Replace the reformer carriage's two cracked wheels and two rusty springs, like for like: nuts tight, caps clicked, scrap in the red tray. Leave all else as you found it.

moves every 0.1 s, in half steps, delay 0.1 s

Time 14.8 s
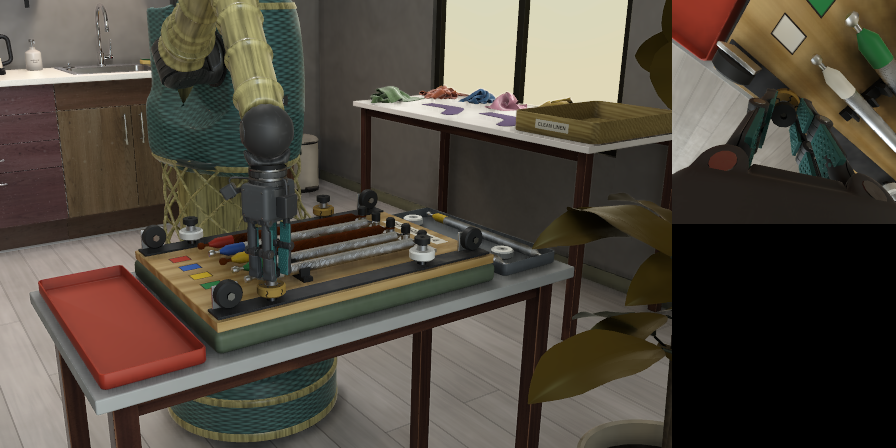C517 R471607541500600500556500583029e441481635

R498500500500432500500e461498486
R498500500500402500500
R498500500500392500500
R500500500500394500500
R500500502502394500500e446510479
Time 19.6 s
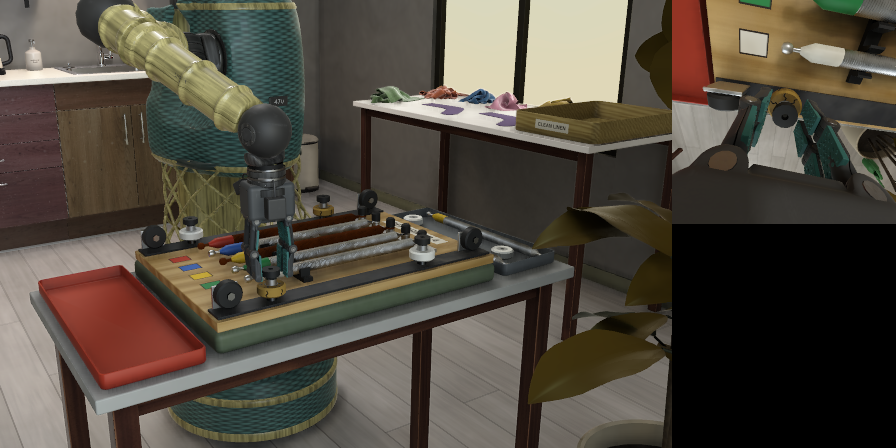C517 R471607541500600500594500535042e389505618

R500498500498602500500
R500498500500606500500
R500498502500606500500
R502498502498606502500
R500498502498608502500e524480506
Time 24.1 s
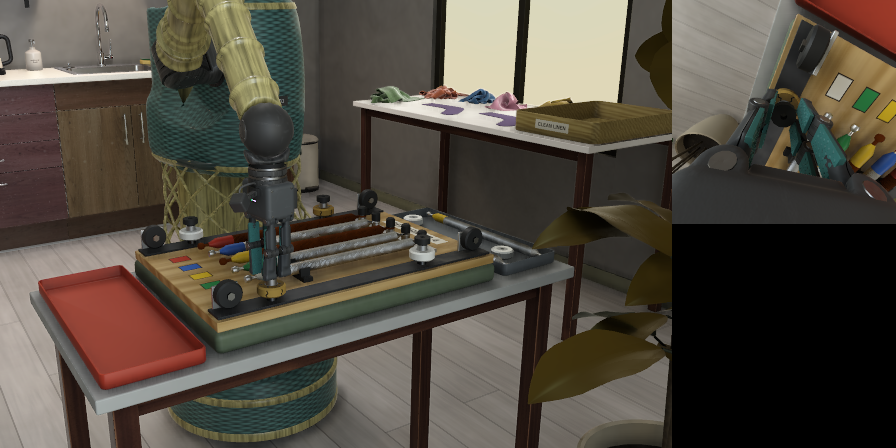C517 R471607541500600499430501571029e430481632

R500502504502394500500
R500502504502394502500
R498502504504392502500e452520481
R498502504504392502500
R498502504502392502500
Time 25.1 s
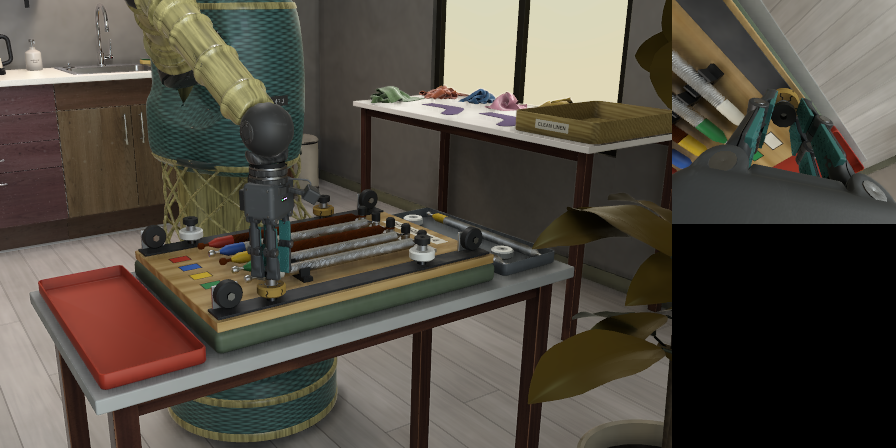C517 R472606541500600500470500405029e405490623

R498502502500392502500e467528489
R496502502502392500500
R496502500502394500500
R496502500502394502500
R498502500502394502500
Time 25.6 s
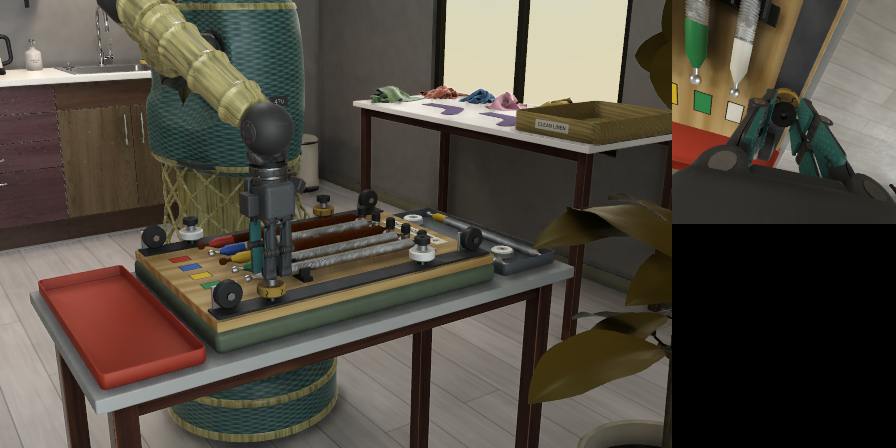C517 R471606541500600500566499425029e397496620

R498502500502392502500e479528492
R498502498502392502500
R498502498502396502500
R500502498500402502500
R500502498500436502500
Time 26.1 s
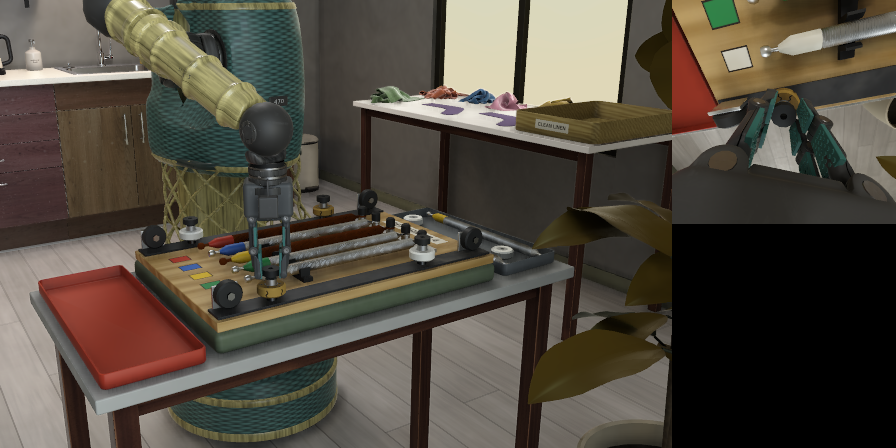C517 R471606541500600500599500517029e391502618

R500502498500476502500
hold
hold
R500500500500500500500
hold
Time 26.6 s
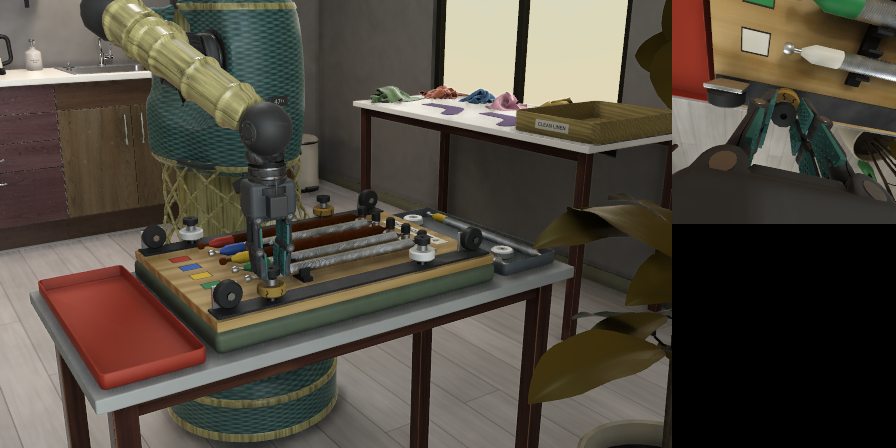C517 R471606541500600500589500545029e390504618

hold
hold
R500500500500500500500
hold
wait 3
R500500500500502500513
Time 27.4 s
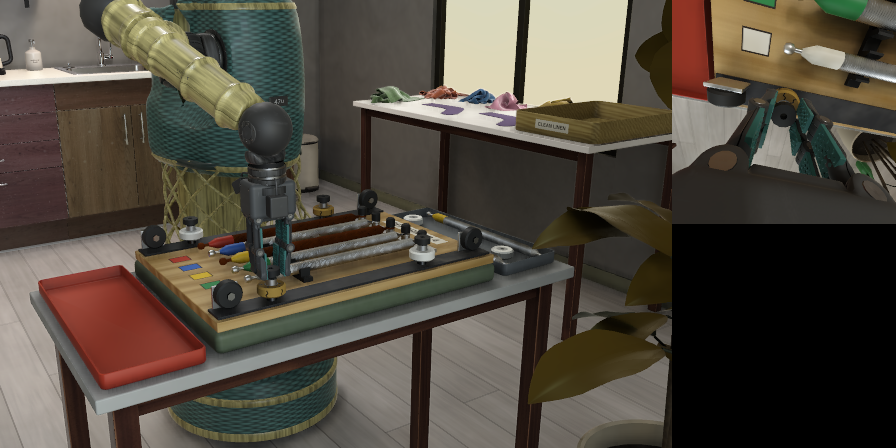C517 R471606541501600500589499546029e390504618

hold
hold
R502498502
R502498502500524502500e516484504
R502500502500564502500e533466509
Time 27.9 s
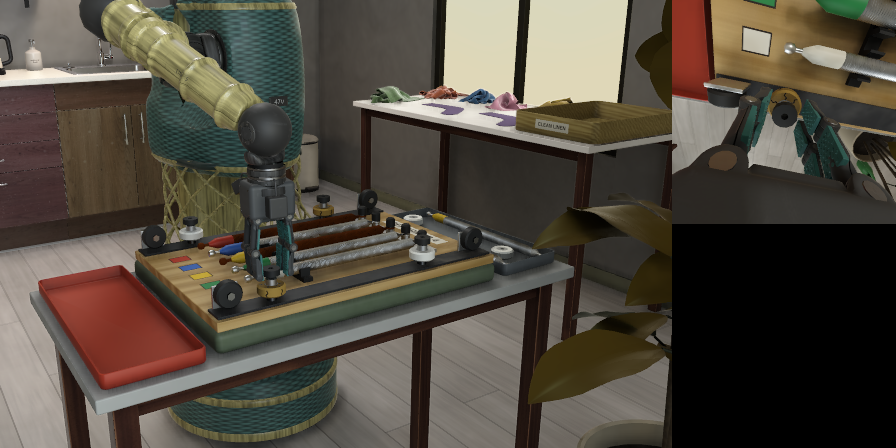C517 R471606541501600500589499545042e390504618

R502500500498592502500
R500498500498602502500
R500498500500606500500
R500498500500608500500
R502498502498608500500e525476508
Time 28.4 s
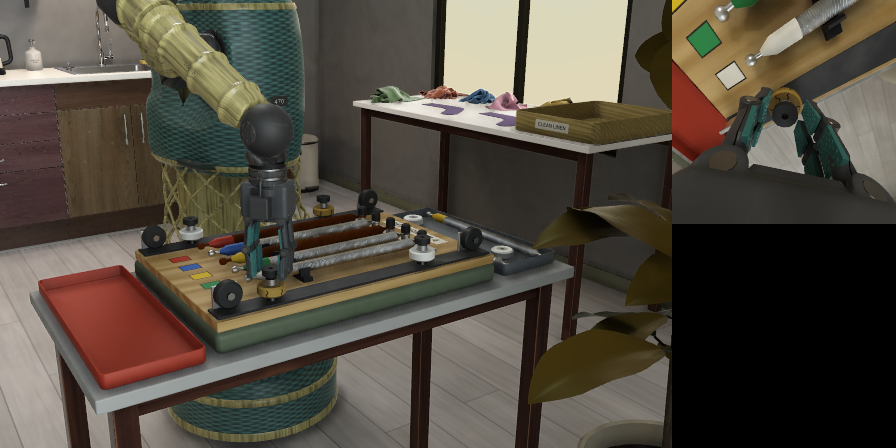C517 R471607541500600500594500465042e398496620

R502498502498608500500
R500498502500608500500
R500498502500606502500
R502498500498606502500e533480511
R502498502498608500500
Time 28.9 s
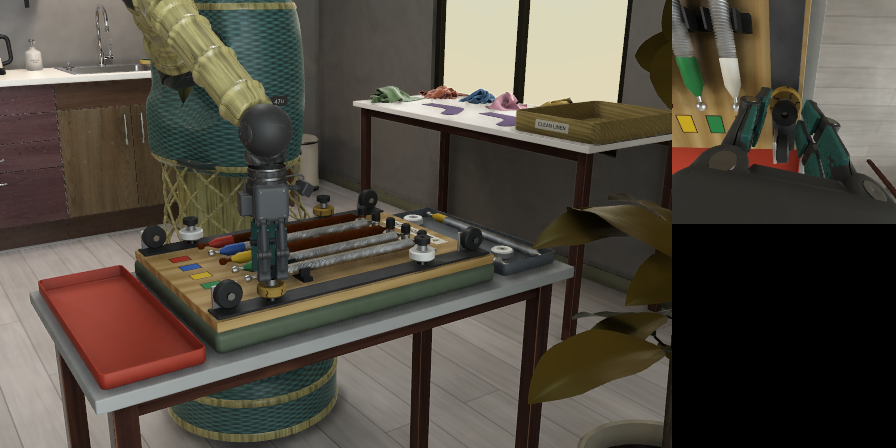C517 R471607541500600500519500402042e407489623

R498498502500608500500
R500498500500606500500
R502500500498606500500
R500498502498608502500
R500498502500608502500
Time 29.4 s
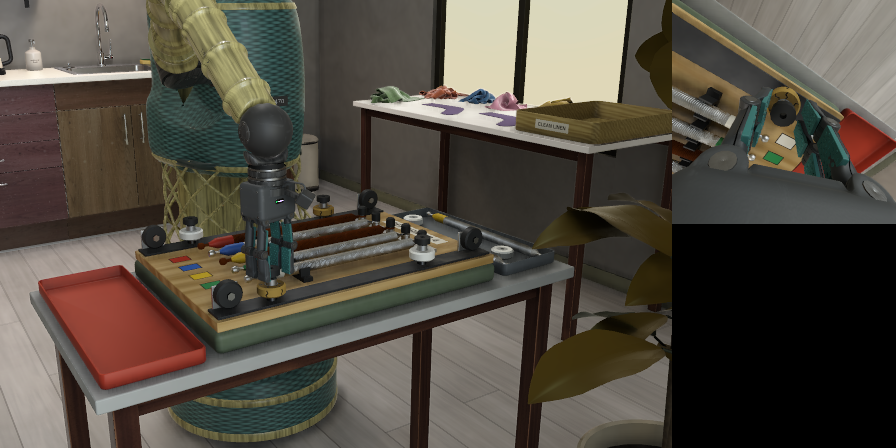C517 R471607541500600500426500433042e417484627

R502498500500608500500
R500500500500608500500
R498498502498608500500
R500498502498606502500e546494519
R502498502500606502500
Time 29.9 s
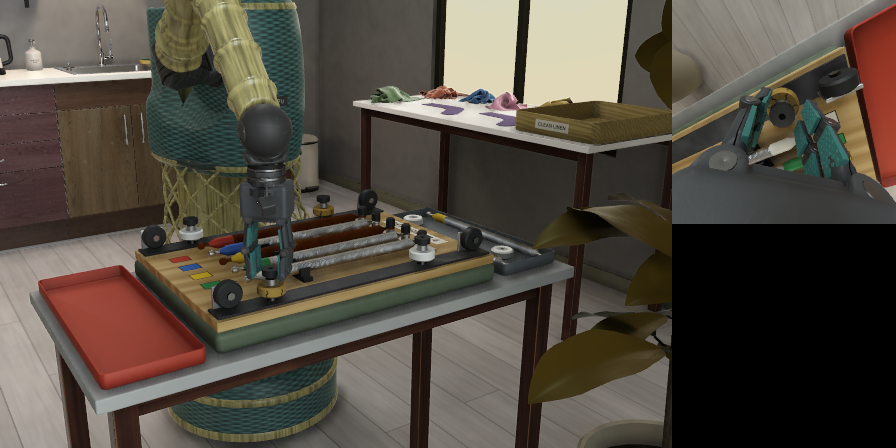C517 R471607541500600500405500530042e432481632

R500500500500606500500
R500500500498608500500
R500498502498608500500
R502498502500608500500
R500498502500608502500
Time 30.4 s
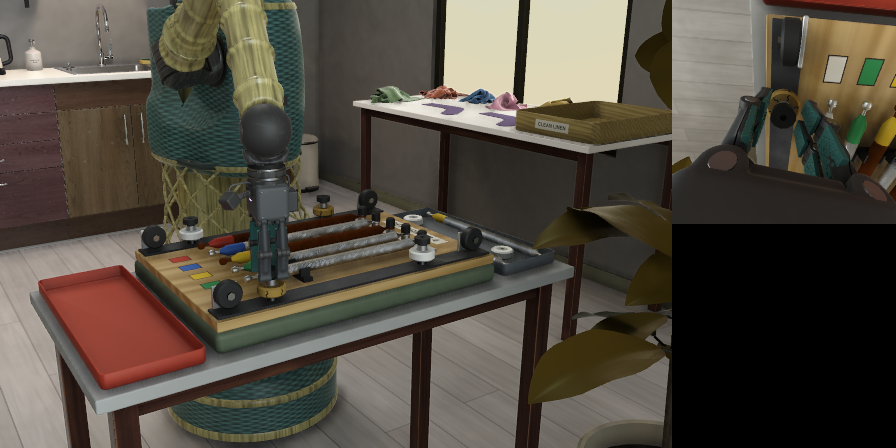C517 R471607541500600500476500597042e445481637

R500500500500606502500
R500500500498590500500
R500498500498548500500
hold
hold
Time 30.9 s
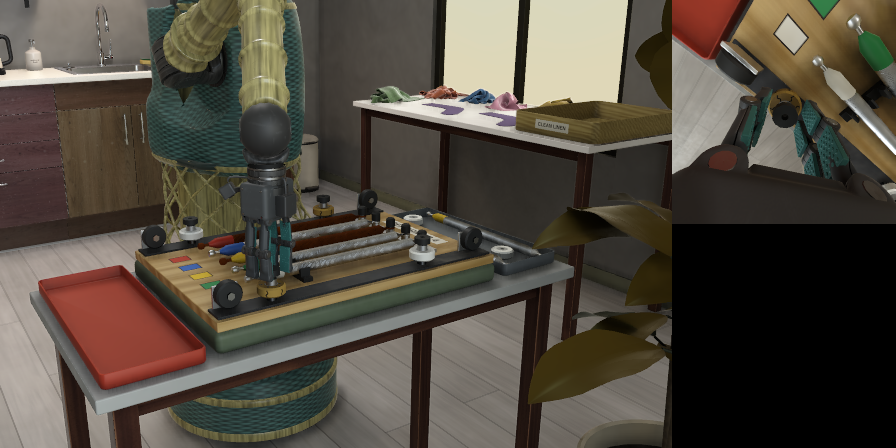C517 R471607541500600500555500583042e457484642

hold
R502500502500500500500
R500498502500500500460
R500498502500500500460
R500498500500500500460
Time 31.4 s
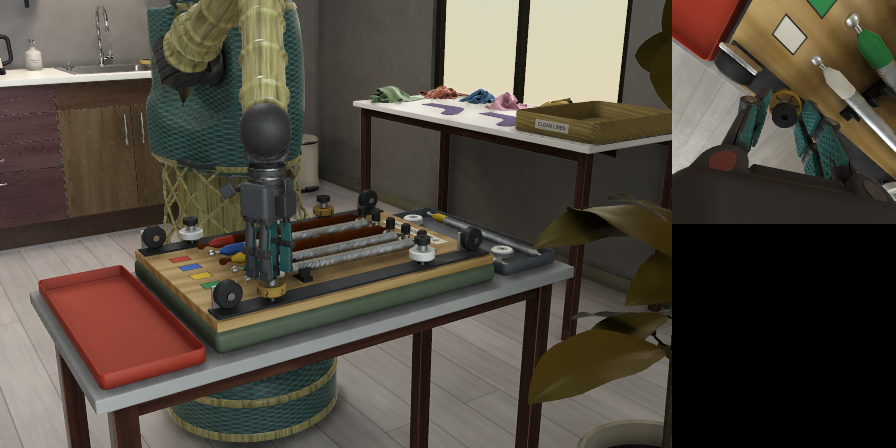C517 R471607541500600500556500583042e457484642

R498500498500500500470
R500500498500496500500
R500500498500464500500
R500500500500422500500
R498500500500398500500
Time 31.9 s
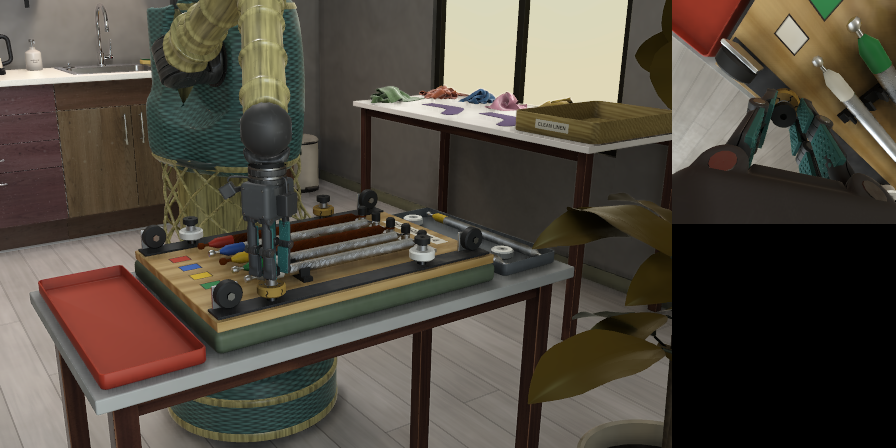C517 R471607541500600500546500589029e455484641

R498500500502392500500e444488478
R498500500502394500500
R500500502502394500500
R500500502502394500500
R500500502502394500500
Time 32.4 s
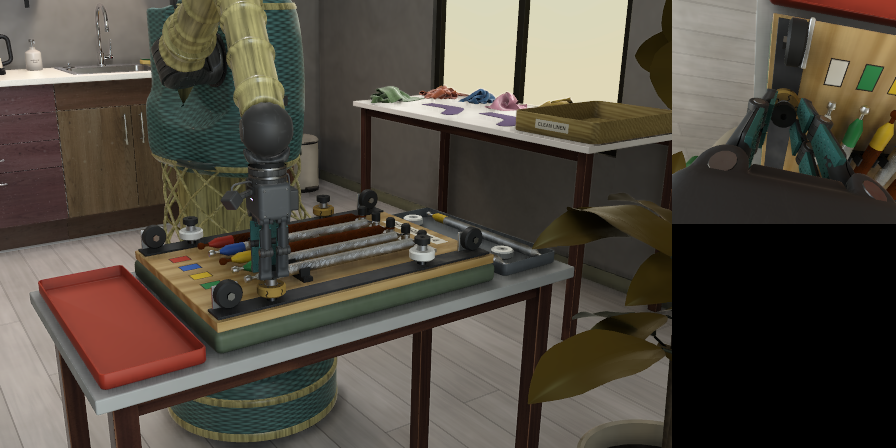C517 R471606541500600499450501587029e442481636

R500500502502394500500
R500500504502394500500
R498500504502396500500
R498500504504394502500e446512479
R498500504502394502500
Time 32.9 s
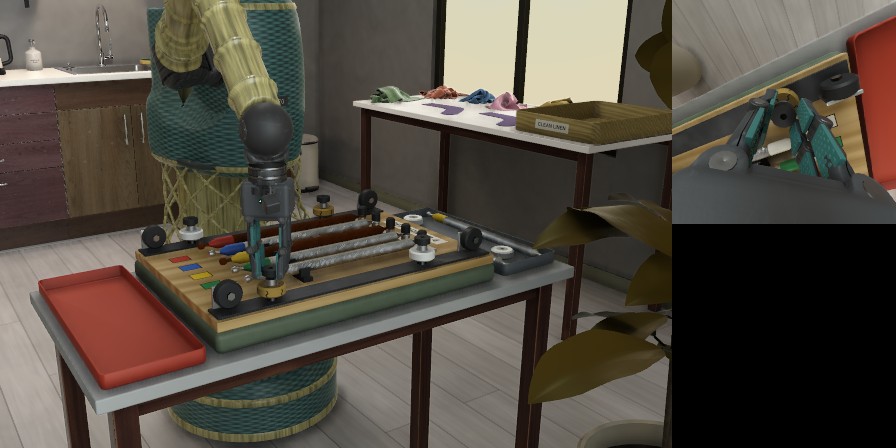C517 R471606540501600499400501504029e428481631

R498500504502394502500
R498500504502394502500
R498500504502394502500
R496500504502394502500
R496500504502396502500
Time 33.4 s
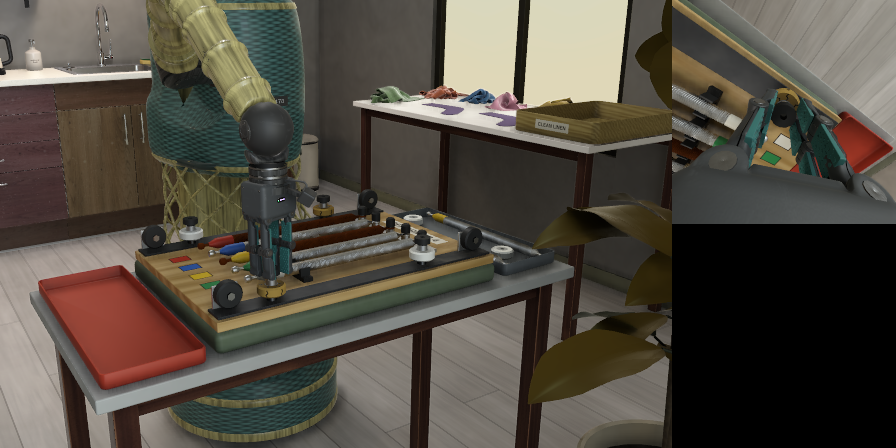C517 R472606541501600499444500417029e415485626

R496500502502394502500e457526484
R496500502502396502500
R496500502500420502500
R496498502500450502500
R496498500500466502500
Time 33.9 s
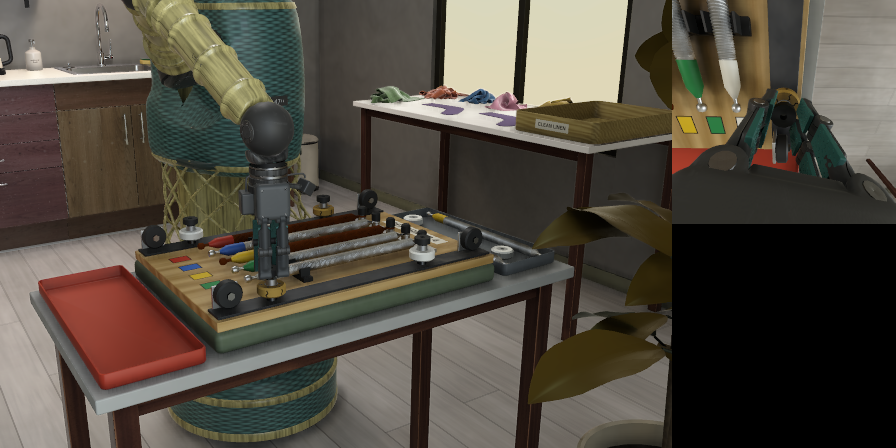C517 R471606541500600500534499406029e405490623

R496496500502470500500
R496498500500482500500
R496498500500494502500
hold
hold
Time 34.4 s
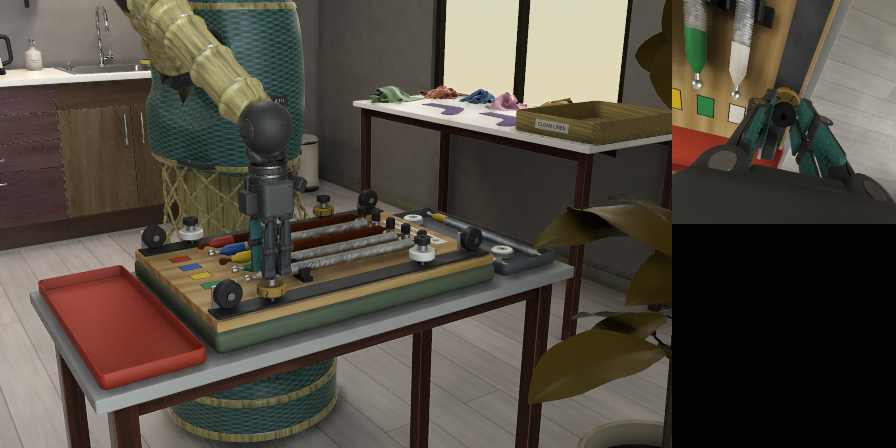C517 R471606541500600500554500416029e403491622

R496482500
R494464501
R482462504
R469472511
R444486517e441480508
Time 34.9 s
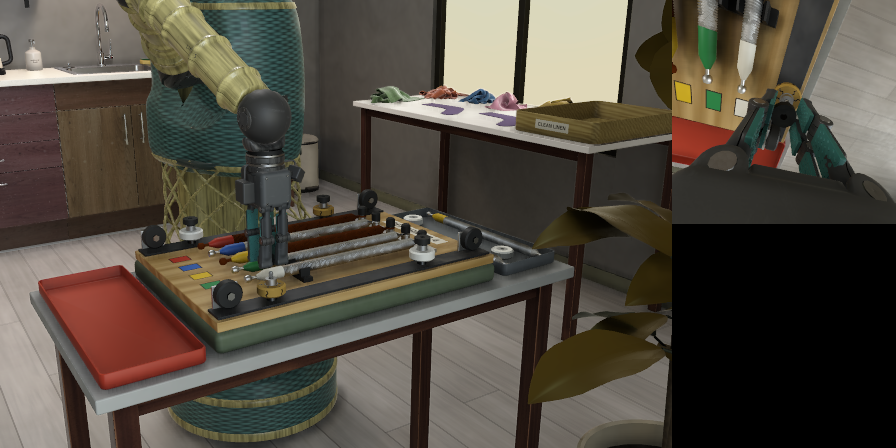C517 R469600541500600500554500416029e401488623

R424494521
R415504522
R426514521
R448538515
R469560509
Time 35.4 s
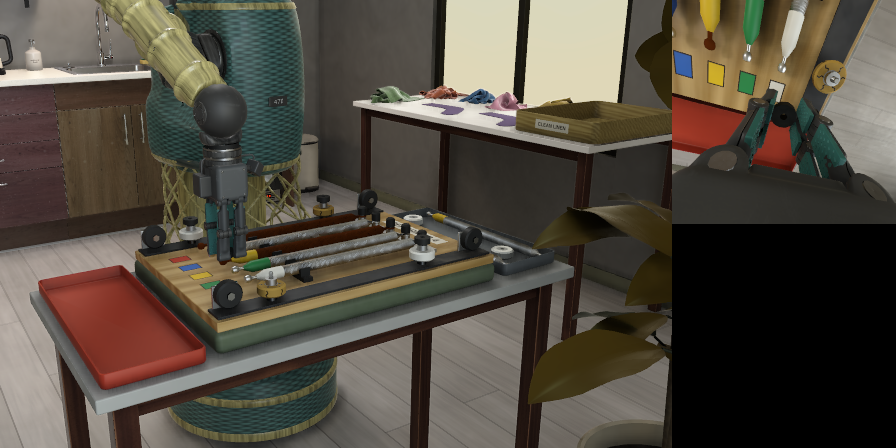C517 R450600546500600500554500416029e383483626

R485570505
R498560502
R502544502
R502530502
R500516502
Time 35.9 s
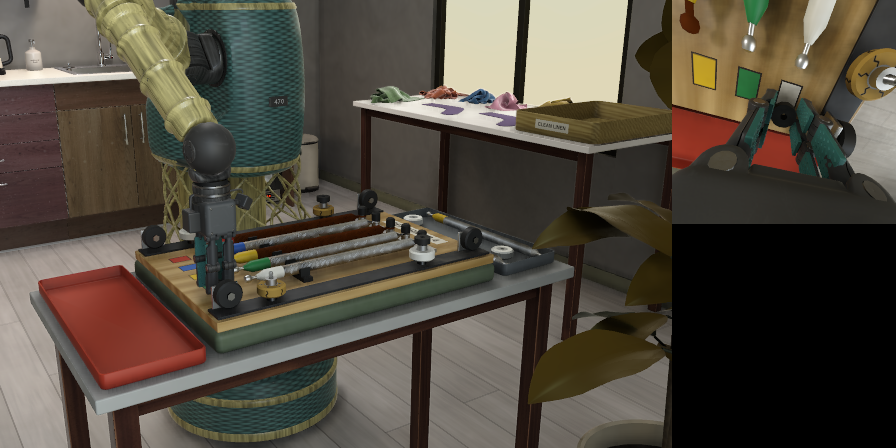C517 R446616547499600500553501415029e384489623

hold
hold
R502500502500500500514
hold
R500498500
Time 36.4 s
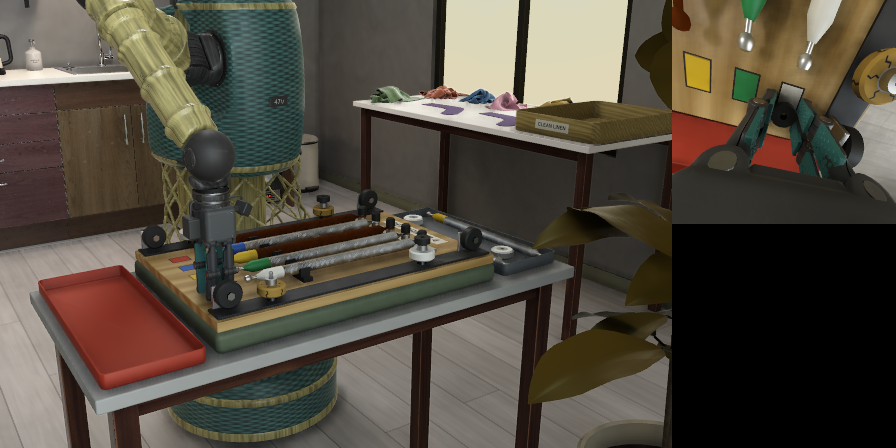C517 R446618547500600500553500415035e384490623

hold
R500488502
R502472502
R502450500e483480510
R502430500
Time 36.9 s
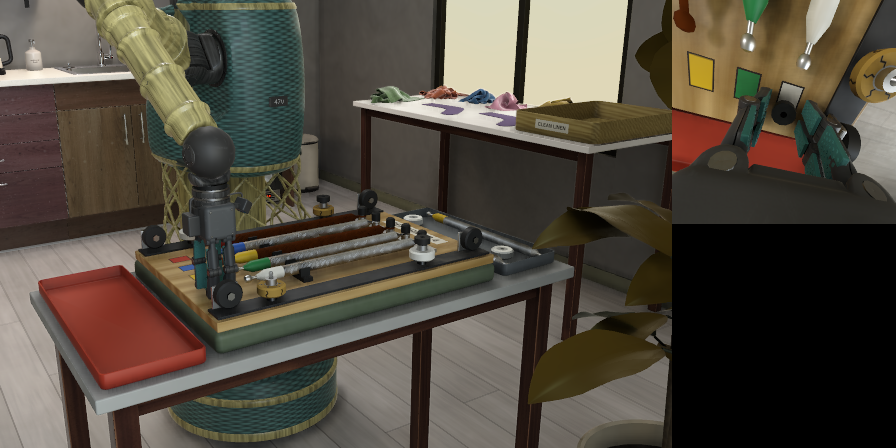C517 R446616547500600500553500415043e383489623

R506430501500500500492
R518440498
R539460494
R561484492
R577498489
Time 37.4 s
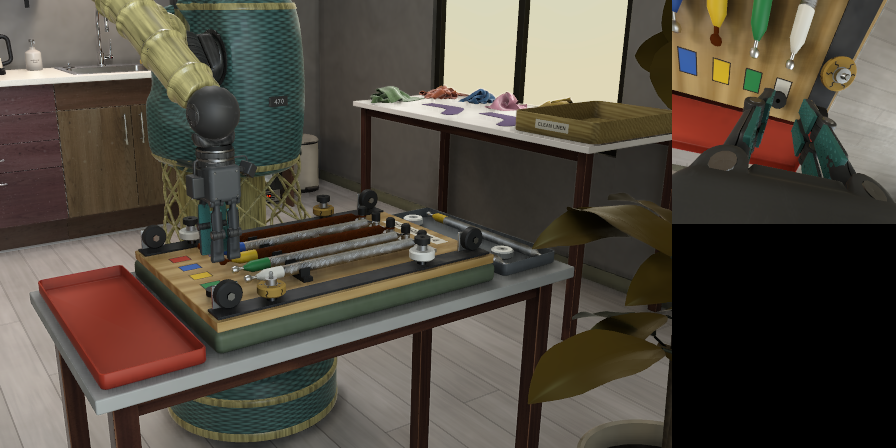C517 R450600546500600500553500416035e383482626

R590500487
R584500488
R567504492500500498500
R545518494
R522536496
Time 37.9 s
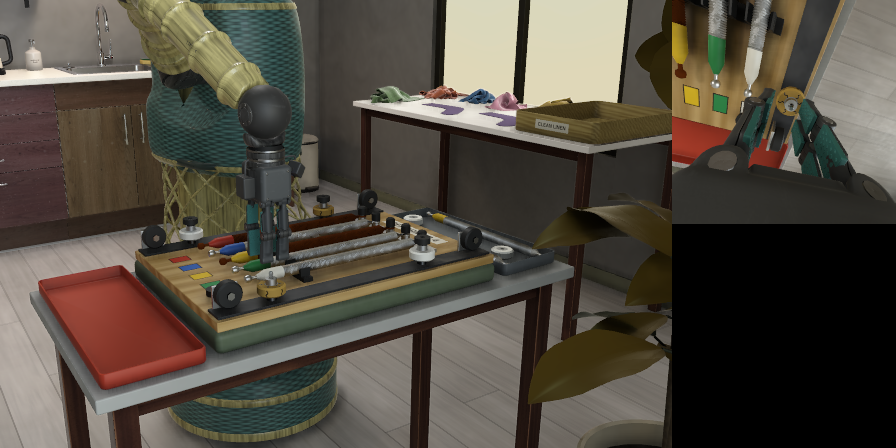C517 R471600543500600501553501415035e401487624

R508544499
R500540500e501522492
R498526502e497516494
R500510502e496506498
hold
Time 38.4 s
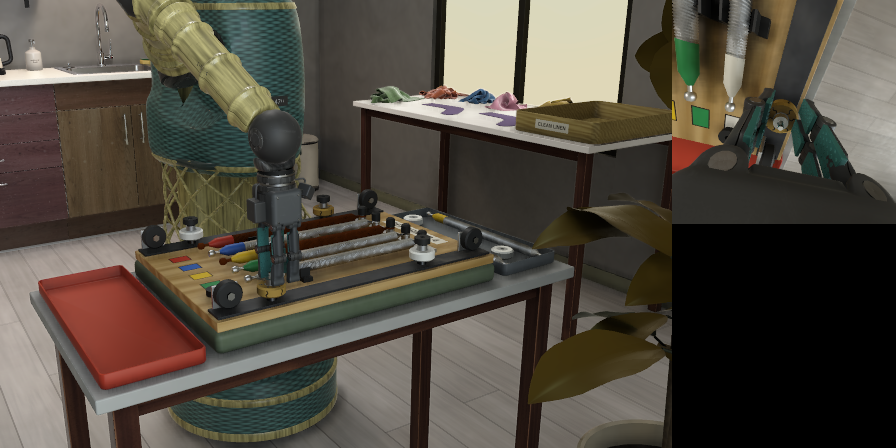C517 R474610543500600500553500415035e405493622

hold
R500498502500500500465
hold
hold
hold
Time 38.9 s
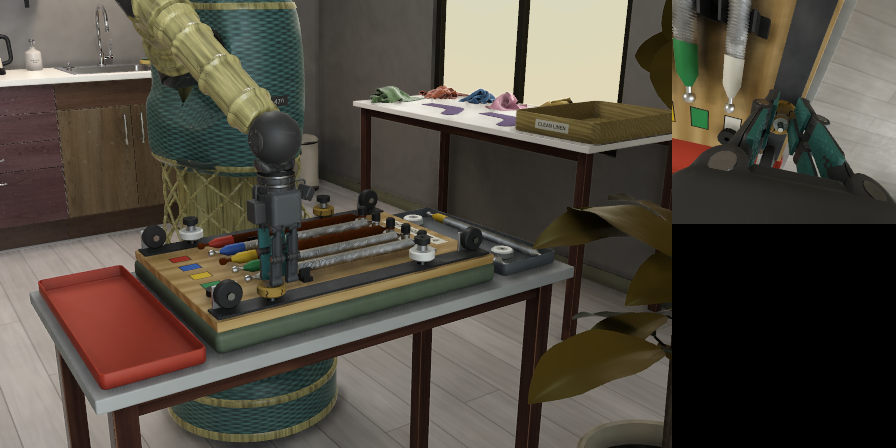C517 R474610543501600500553500415019e405493621

hold
hold
R500482500
R502464500
R504452502
R507454507
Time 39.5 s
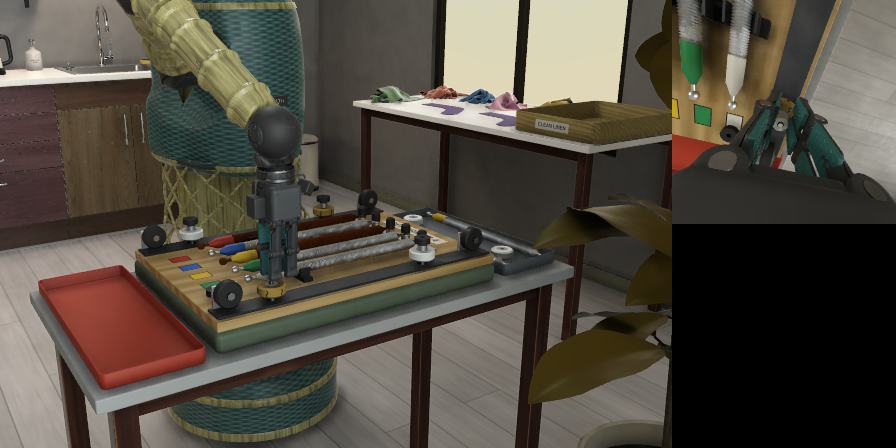C517 R474607543501600500553500415019e404491622

R521470514
R536488522
R549502531
R553512535
R539534528
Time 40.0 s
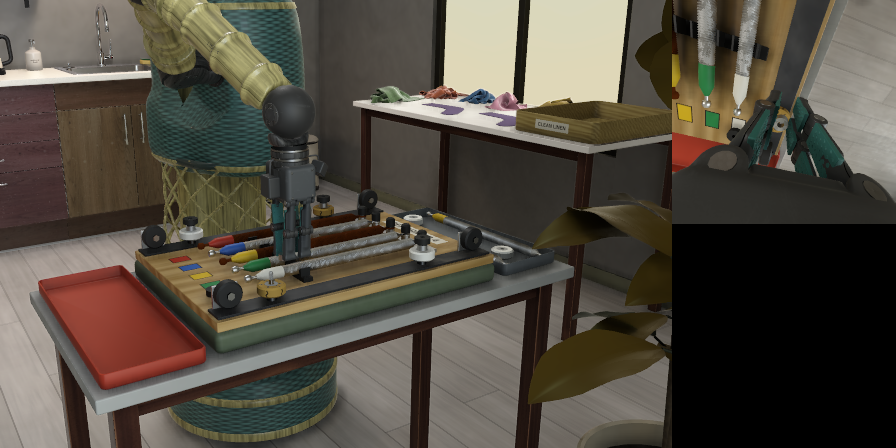C517 R482600547500600500553500415019e408487624

R523554516
R510558505e511534489
R502552500e505534488
R500538500
R500528502
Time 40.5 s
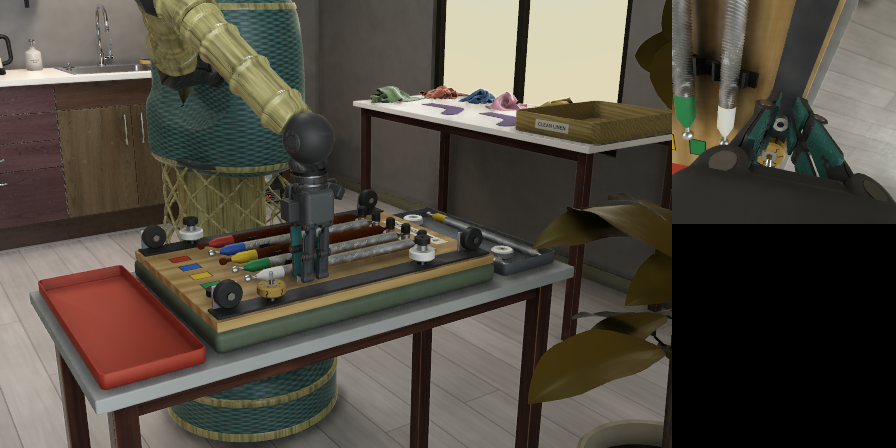C517 R488613551500600501553500415019e414493623

R502514502
R500504502
hold
hold
R502498502500500500514
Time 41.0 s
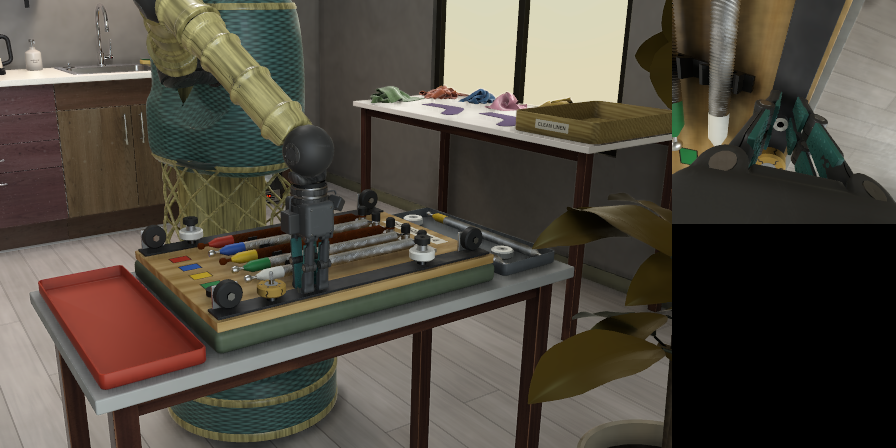C517 R488617551501600500553500415019e415495622

hold
hold
R500500500
R500496500
R500480502
R500462502
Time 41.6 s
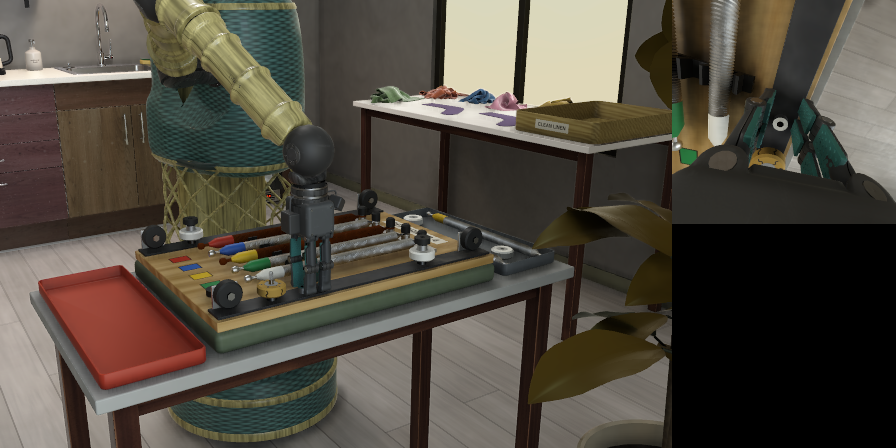C517 R488617551501600500553500415033e415495622

R500442502
R496432498500500500531
R483444488
R468462479
R451482469
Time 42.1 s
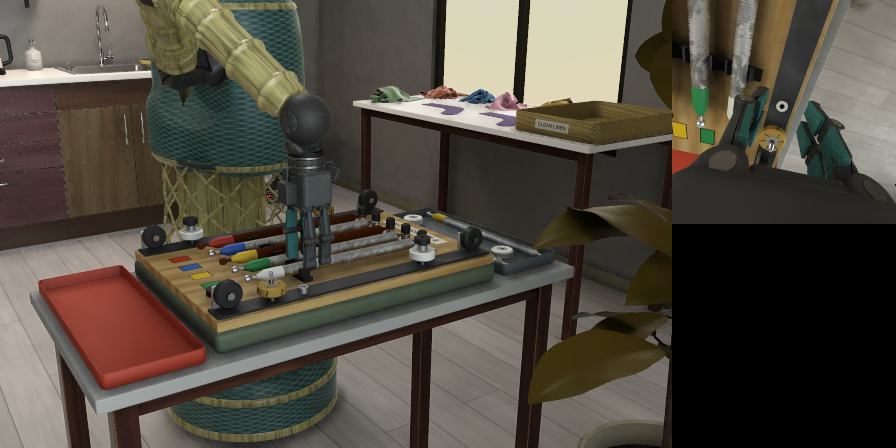C517 R486603550501600500553500415061e411487624

R439496462
R445512467e467520489
R458526474e477526488
R477542486e493528489
R492552495e505528490
